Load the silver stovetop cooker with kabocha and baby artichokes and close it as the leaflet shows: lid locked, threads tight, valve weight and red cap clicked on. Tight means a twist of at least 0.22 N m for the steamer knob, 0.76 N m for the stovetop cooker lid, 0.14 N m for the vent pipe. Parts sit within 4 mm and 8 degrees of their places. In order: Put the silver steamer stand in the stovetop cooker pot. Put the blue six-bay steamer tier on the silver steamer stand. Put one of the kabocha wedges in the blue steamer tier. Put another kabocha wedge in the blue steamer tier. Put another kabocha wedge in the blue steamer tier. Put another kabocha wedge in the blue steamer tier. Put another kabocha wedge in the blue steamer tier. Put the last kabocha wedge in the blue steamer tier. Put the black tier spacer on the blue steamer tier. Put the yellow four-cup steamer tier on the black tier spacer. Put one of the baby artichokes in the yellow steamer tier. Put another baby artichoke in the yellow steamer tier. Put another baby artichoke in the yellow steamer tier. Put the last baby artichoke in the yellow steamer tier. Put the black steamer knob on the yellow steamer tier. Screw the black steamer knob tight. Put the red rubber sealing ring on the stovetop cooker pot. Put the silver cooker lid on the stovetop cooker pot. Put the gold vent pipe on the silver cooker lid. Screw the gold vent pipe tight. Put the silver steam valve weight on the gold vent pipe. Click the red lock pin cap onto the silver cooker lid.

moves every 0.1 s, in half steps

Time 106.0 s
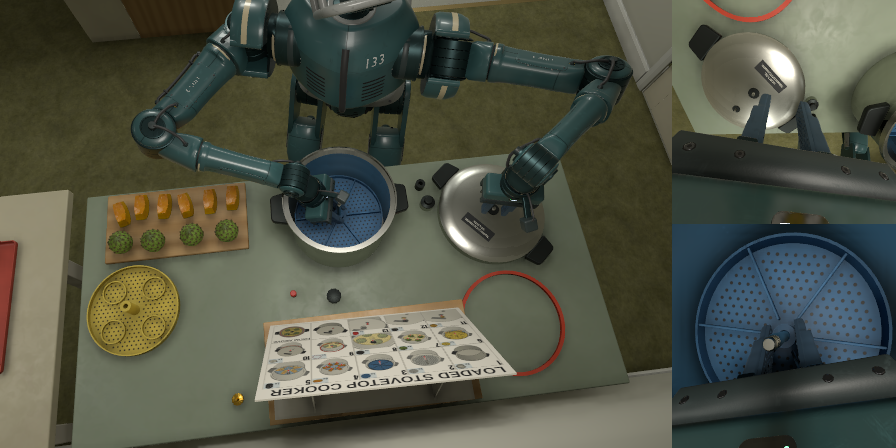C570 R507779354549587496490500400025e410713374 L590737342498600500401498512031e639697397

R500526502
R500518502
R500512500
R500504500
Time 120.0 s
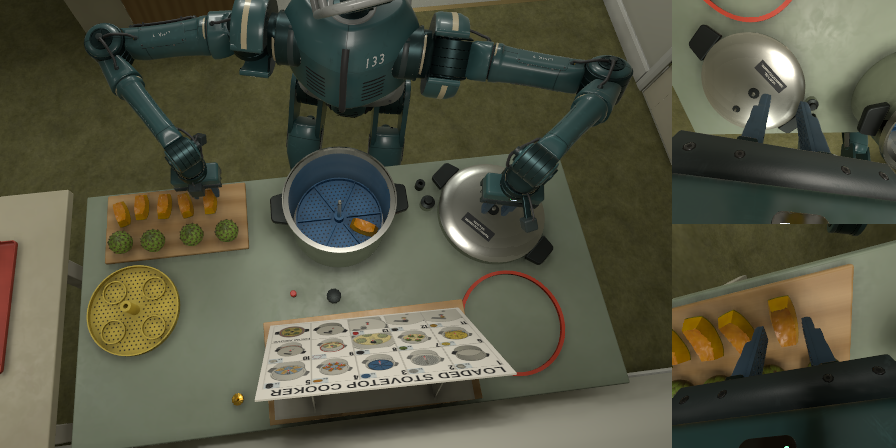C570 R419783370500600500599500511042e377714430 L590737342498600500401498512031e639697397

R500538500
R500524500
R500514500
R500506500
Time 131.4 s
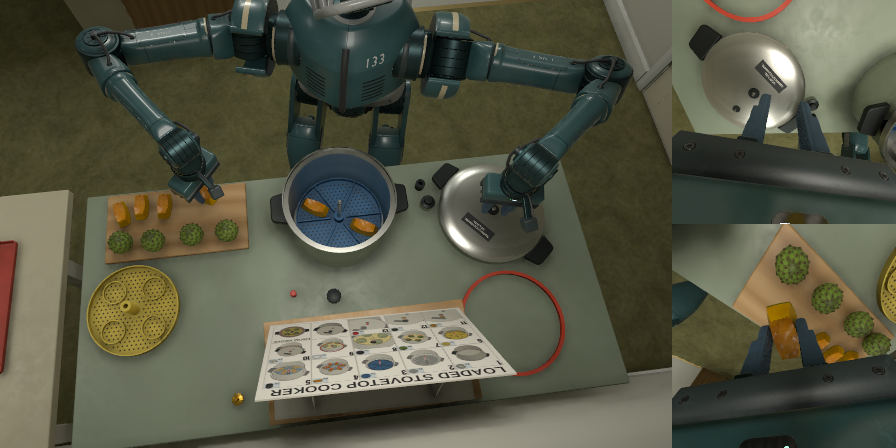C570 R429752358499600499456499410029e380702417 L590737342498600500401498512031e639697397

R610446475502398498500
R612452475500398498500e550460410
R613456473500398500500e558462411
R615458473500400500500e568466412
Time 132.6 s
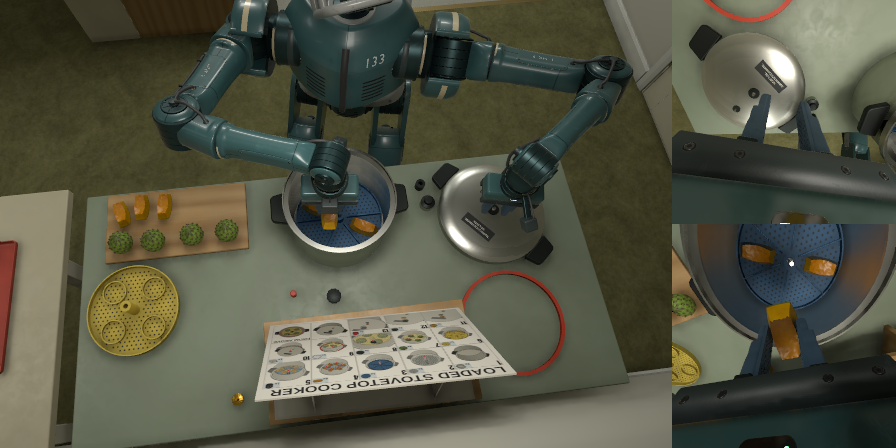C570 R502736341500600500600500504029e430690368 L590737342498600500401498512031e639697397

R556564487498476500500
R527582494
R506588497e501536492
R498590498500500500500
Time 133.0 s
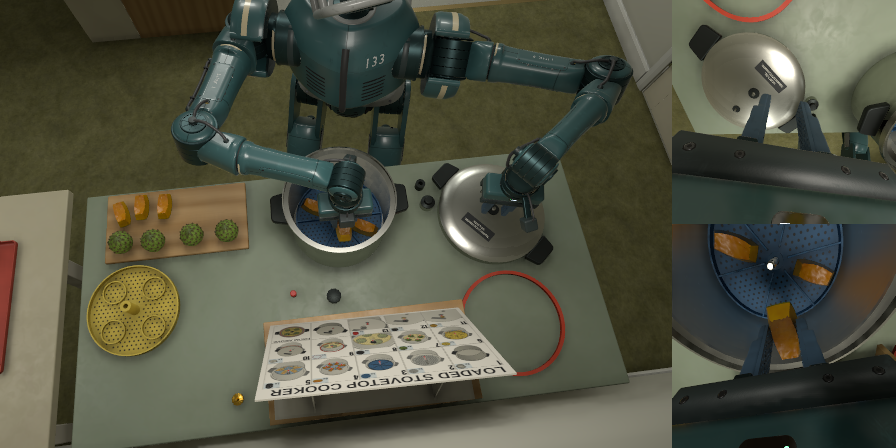C570 R507754340500600499599500511029e436698364 L590737342498600500401498512031e639697397

R498584500
R500566500
R500544500
R500520500
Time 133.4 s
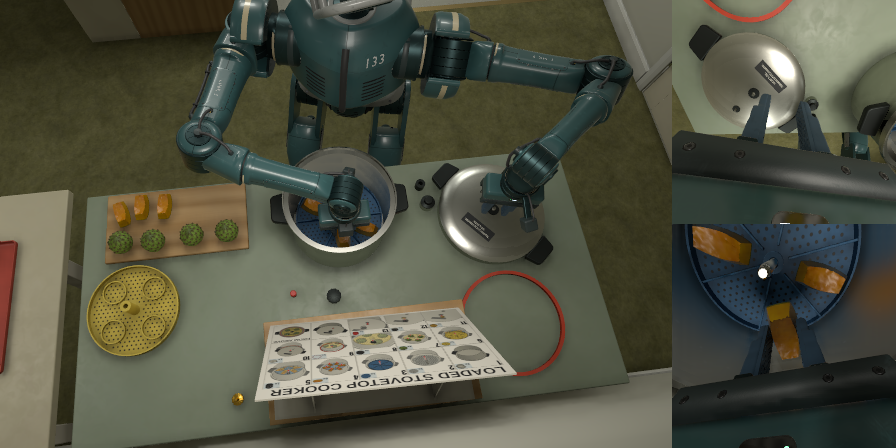C570 R507766340499600499599501511029e436704363 L590737342498600500401498512031e639697397

hold
R500500500
hold
R500502500
R500518502500500498500
R500536502502500498500
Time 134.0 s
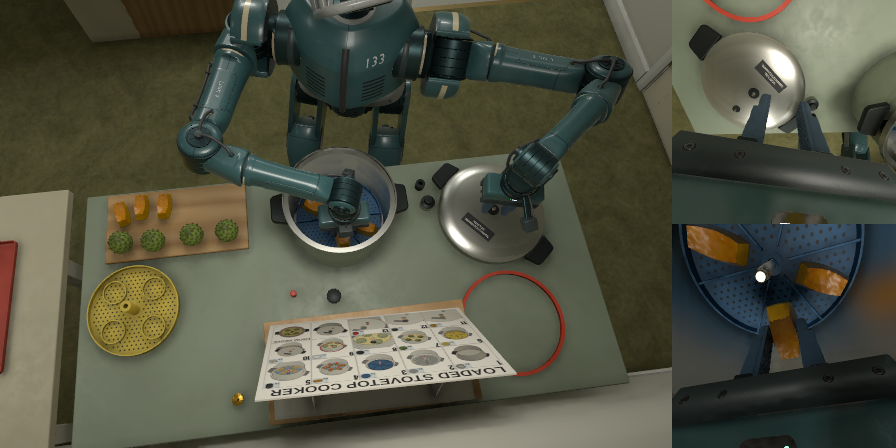C570 R507769340500600499599500511029e436706363 L590737342498600500401498512031e639697397

R500554500
R502562500
R500552500
R500538500
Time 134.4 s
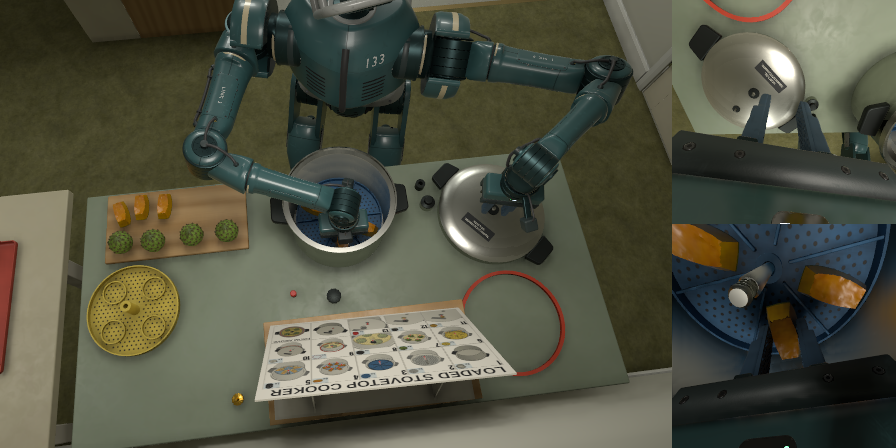C570 R507780340500600500599500511029e437712362 L590737342498600500401498512031e639697397

R500522500
R500512500
R500506500
R500502500500500500510
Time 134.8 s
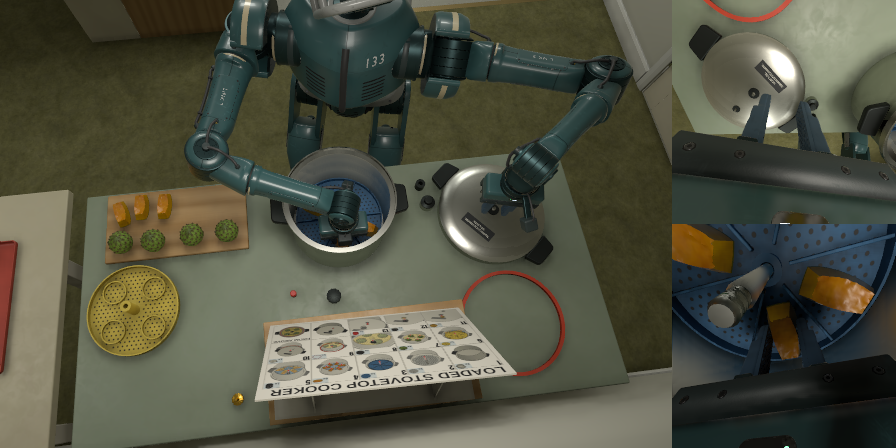C570 R507783340500600500599500511030e437714363 L590737342498600500401498512031e639697397

R500500500500500500509
hold
hold
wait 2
R500476500
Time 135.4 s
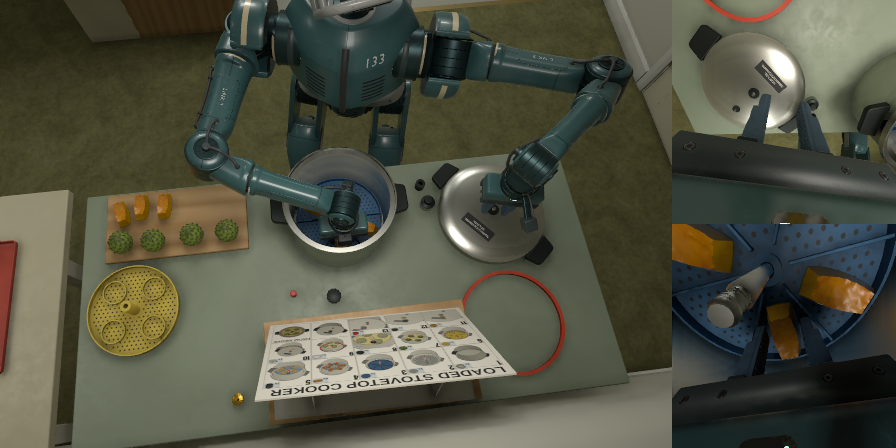C570 R507783340500600500599500511038e437714362 L590737342498600500401498512031e639697397

R500450500
R500420500
R498402500
R500390500
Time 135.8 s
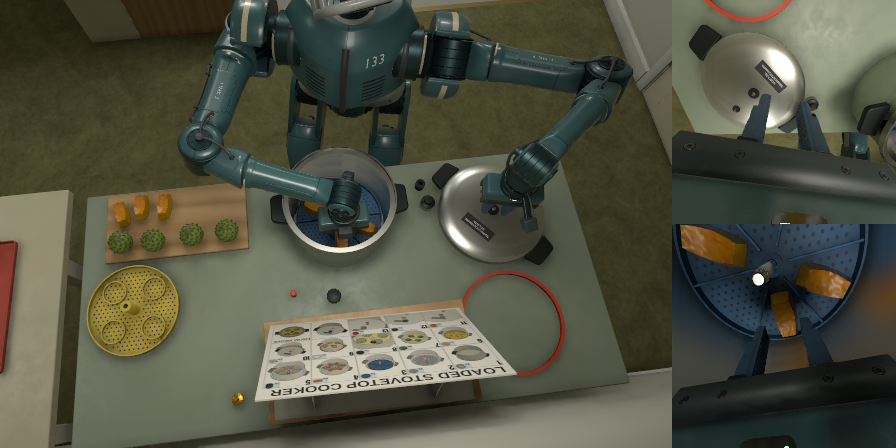C570 R507768340500600500599500511038e436706363 L590737342498600500401498512031e639697397

R500390502
R494394501500502500500
R484404502500506500504
R455424508500518500500e461456521
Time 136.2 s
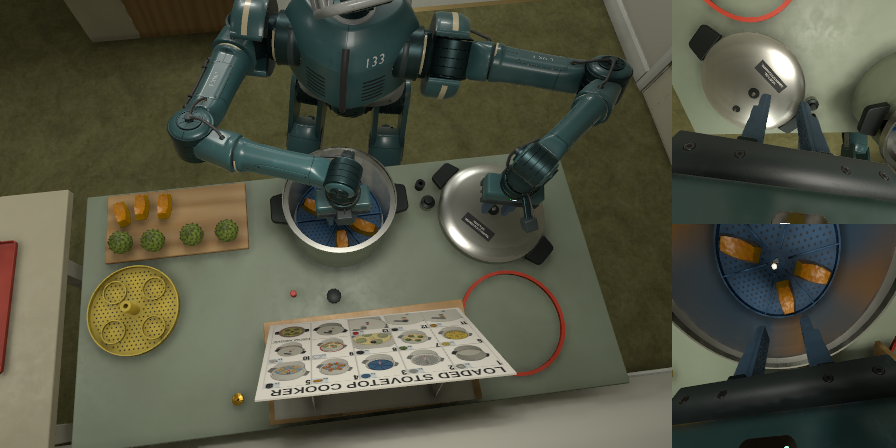C570 R506745340501600499600499509041e435695365 L590737342498600500401498512031e639697397

R423448514500536500500
R399478519502562500500
R384500523502584500500
R382514522500596500500
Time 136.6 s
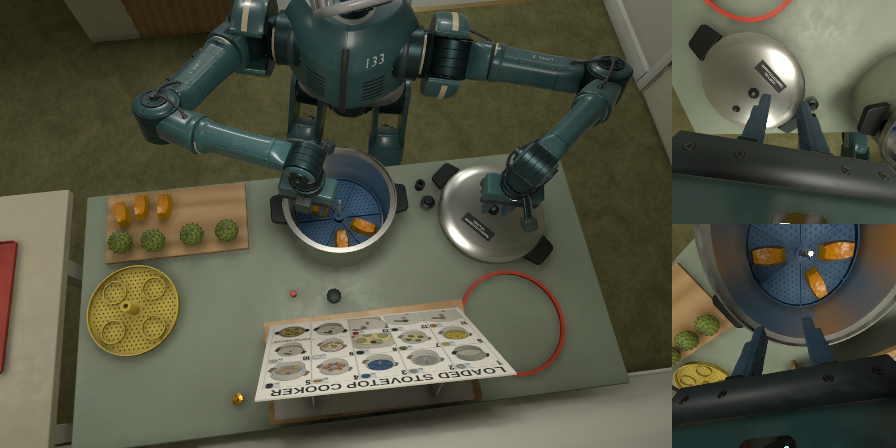C570 R486739344501600499595499468042e417691373 L590737342498600500401498512031e639697397

R386520523500600500500e405506564
R388526521502602500500e414506569
R390530521502602500500e419512574
R390532521500602500500e425518579
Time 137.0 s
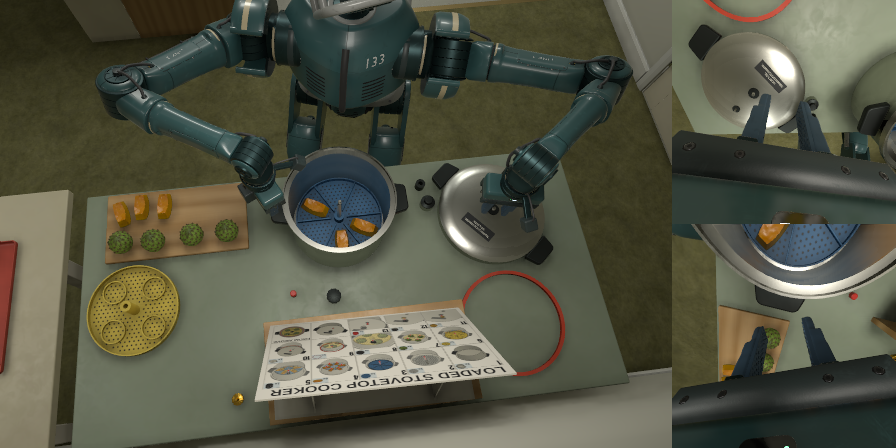C570 R462744349501600499548499412042e398693388 L590737342498600500401498512031e639697397

R390534521500604500500
R392536520502604500500
R392536520502602500500
R392538522500602500500
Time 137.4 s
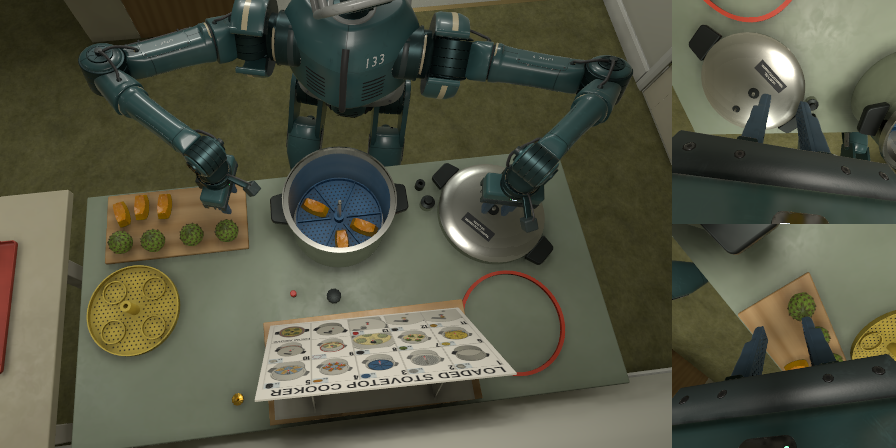C570 R439751353501600500474500404042e384699405 L590737342498600500401498512031e639697397

R392538522500602502500
R392538520500602502500e471524581
R392540520500600500500e480518576
R392540520500592500500e484520571
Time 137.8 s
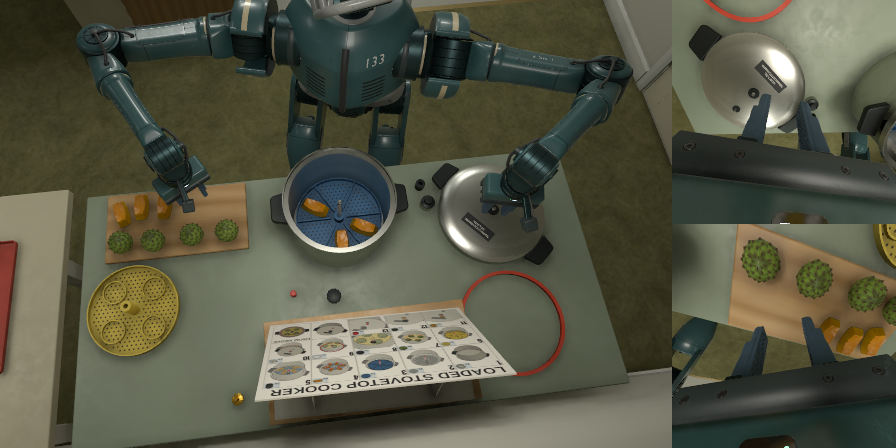C570 R416760358501600499415500447042e378705423 L590737342498600500401498512031e639697397

R394540520500582500500e490524561
R403538519500560500500
R415534517500536502500
R436524512500516502500
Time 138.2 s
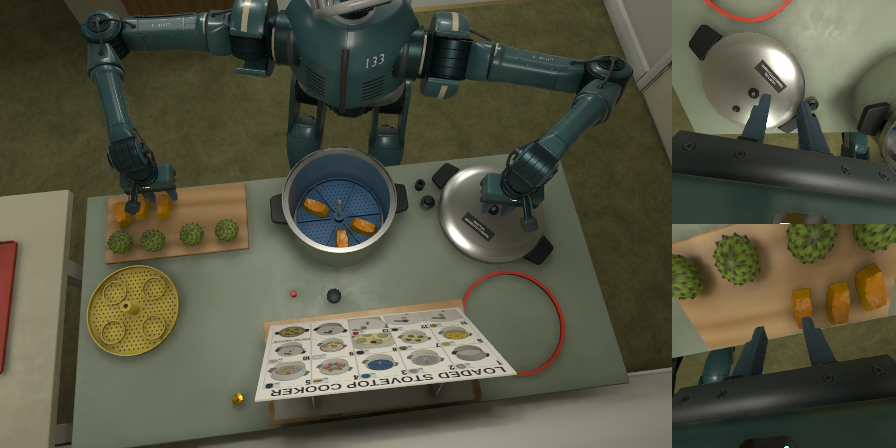C570 R395768362501600499400501491042e376709435 L590737342498600500401498512031e639697397

R459516507500506500500
R479508503
hold
R500500500500500502500
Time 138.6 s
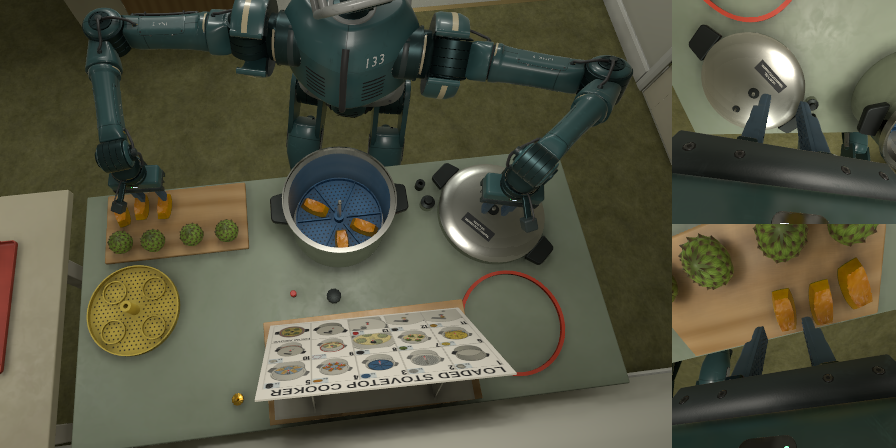C570 R389770363501600499400501494042e376710437 L590737342498600500401498512031e639697397

hold
hold
R500518500502504500500
R502538500502508500500
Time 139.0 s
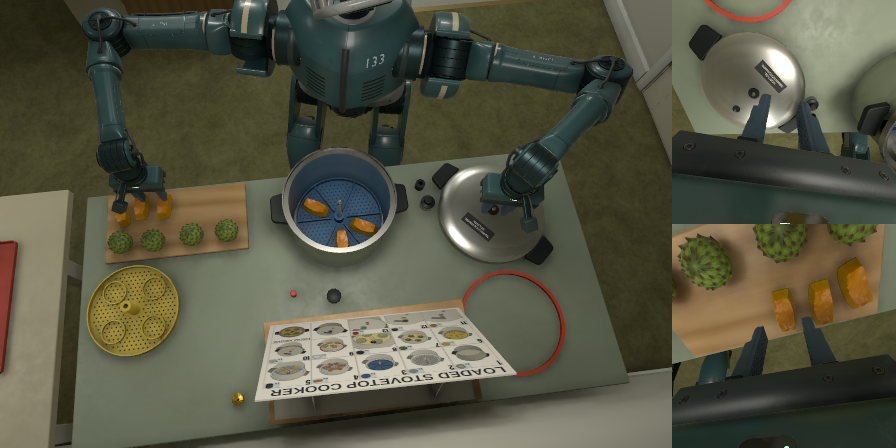C570 R390771363500600500400500495042e376710437 L590737342498600500401498512031e639697397

R502556500500506500500
R500564500500504500500
R500556500
R500542500
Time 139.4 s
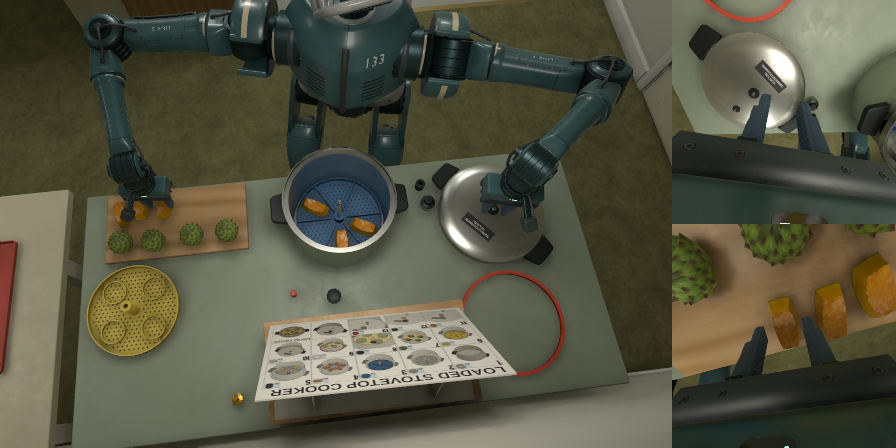C570 R390784363500600500400500498042e376711435 L590737342498600500401498512031e639697397

R500524500
R500514500
hold
hold
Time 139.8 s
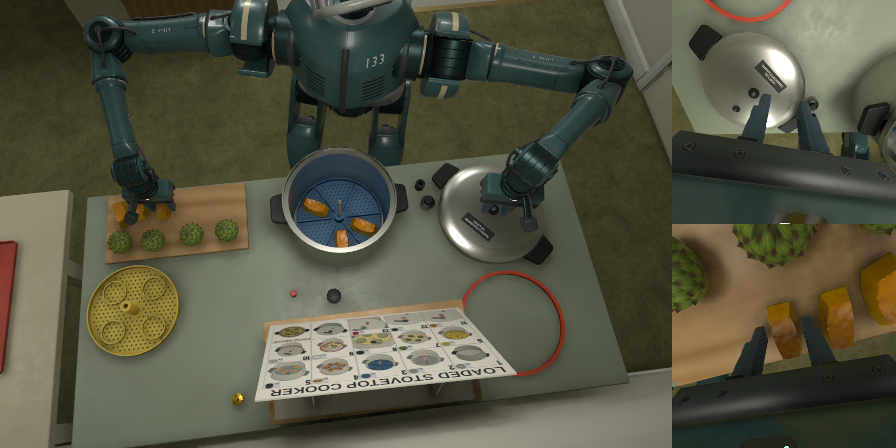C570 R390787363500600500400500498042e376712434 L590737342498600500401498512031e639697397

R500500500498500500478
hold
R500500500500500500500
hold
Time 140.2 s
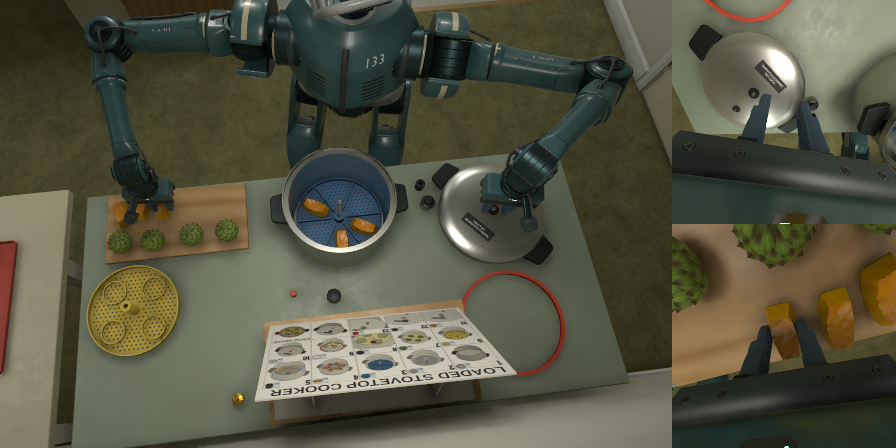C570 R390787363500600500400500498030e376712434 L590737342498600500401498512031e639697397

hold
hold
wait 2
R500478500
R502452500
